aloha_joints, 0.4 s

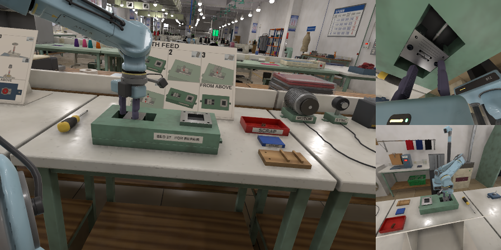R joints -41 56 -73 103 35 82 141, 562 -23 76, 0 1 -100, -58 -82 0, 43. Torso joints 436. Base. Camera -56 -173 298, 93 -1 -36, 3 -100 8
[-0.716, 0.978, -1.283, 1.802, 0.610, 1.434, 2.454, 0.60, 0.436, 0.000, 0.000, 0.000]

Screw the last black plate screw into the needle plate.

[-0.713, 0.977, -1.282, 1.808, 0.612, 1.430, 2.449, 0.76, 0.436, 0.000, 0.000, 0.000]
